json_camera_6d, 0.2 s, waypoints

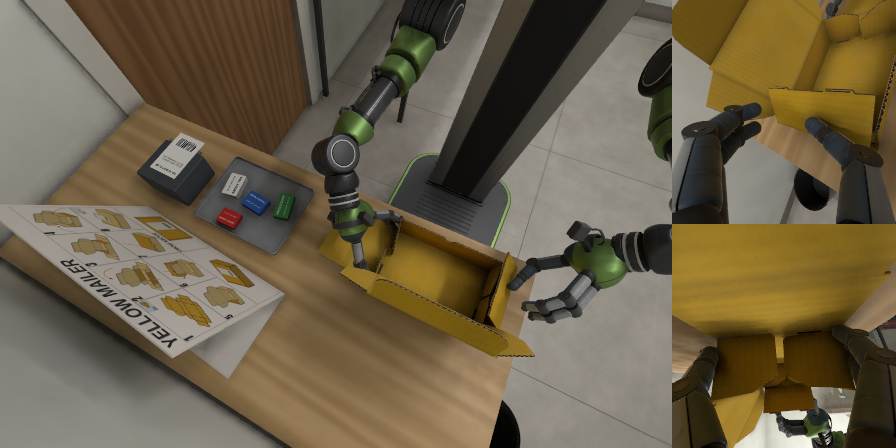R 109 56 678, 64 56 52, 45 -83 34, 126, tips 0 -81 141, 12 60 147, -12 70 146. L 321 122 527, -78 55 32, 7 -42 90, 48, tips 0 32 145, 12 -33 147, -12 -33 147. Base. Camera 670, -5 -41 -91
{"right": {"position": [0.109, 0.056, 0.678], "rotation": [-0.625, -0.012, 0.781, 0.446, -0.826, 0.345], "gripper": 0.126, "thumb": [0.000, -0.081, 0.141], "index": [0.012, 0.060, 0.147], "middle": [-0.012, 0.070, 0.146]}, "left": {"position": [0.321, 0.122, 0.527], "rotation": [-0.627, -0.725, -0.285, 0.073, -0.419, 0.905], "gripper": 0.048, "thumb": [0.000, 0.032, 0.145], "index": [0.012, -0.033, 0.147], "middle": [-0.012, -0.033, 0.147]}, "base": [0.000, 0.000, 0.000]}

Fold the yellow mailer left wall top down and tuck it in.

{"right": {"position": [0.110, 0.056, 0.678], "rotation": [-0.626, -0.009, 0.780, 0.445, -0.826, 0.347], "gripper": 0.114, "thumb": [0.000, -0.050, 0.150], "index": [0.012, 0.019, 0.145], "middle": [-0.012, 0.054, 0.150]}, "left": {"position": [0.322, 0.122, 0.531], "rotation": [-0.636, -0.569, -0.522, -0.120, -0.595, 0.794], "gripper": 0.050, "thumb": [0.000, 0.034, 0.146], "index": [0.012, -0.033, 0.147], "middle": [-0.012, -0.033, 0.147]}, "base": [0.000, 0.000, 0.000]}
